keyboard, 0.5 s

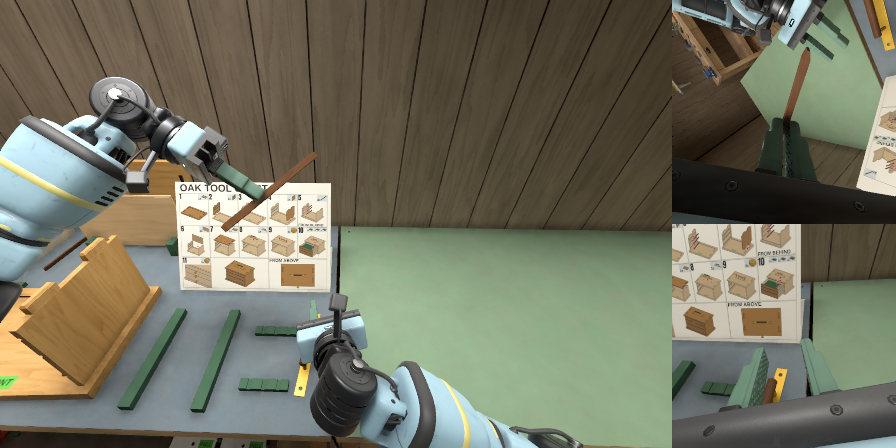R -23 451 340, -15 36 92, 97 -10 20, 36. L -132 210 378, 81 56 -15, -32 64 70, 5. Base. Head 2 36. Camera 589, 0 59 81, 100 0 0

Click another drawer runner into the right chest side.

L> x5 B -11 27 0.1
